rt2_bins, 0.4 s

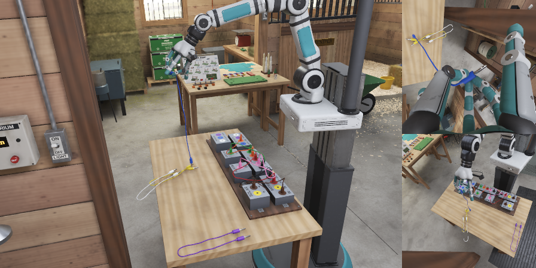R 710 61 581, 60 6 -80, 71 -50 50, 10, tips 0 -14 145, 100 -32 140, 8 10 145, -8 10 145, -100 -32 140. Base. Camera 597 1411 891, 0 -91 -42, -100 3 -5

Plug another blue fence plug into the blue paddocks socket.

0 128 128 128 128 128 128 224 128 128 128 128 128 128 128 128 128 128 128 128 128 128 128 128 128 128
